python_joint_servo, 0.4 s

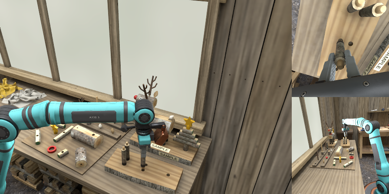R joints 52 18 73 0 89 -3, 540 -618 147, 0 0 -100, 76 65 0, 20. Base. Camera -161 -1076 930, 73 47 -50, 55 -84 1
arm.servo_j([0.910, 0.317, 1.274, -0.001, 1.546, -0.052])
arm.gripper.move(0.020)
base.move(0.000, 0.000, 0.000)

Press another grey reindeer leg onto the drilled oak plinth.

arm.servo_j([0.910, 0.316, 1.287, -0.001, 1.533, -0.052])
arm.gripper.move(0.000)
